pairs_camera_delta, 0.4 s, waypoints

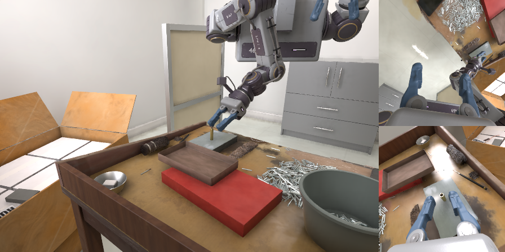R 82 -6 695, -68 71 -19, -53 -29 80, 27. L 345 -264 555, 2 94 35, -99 -3 13, 72. Base. Camera 306, -2 -94 -35

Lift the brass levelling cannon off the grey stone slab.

R: position x=-15 y=+26 z=+1 rotation rx=+0.1 ry=-0.1 rz=-0.1 grip=-3 | base forward=+0 left=+0 turn_left=+0.0
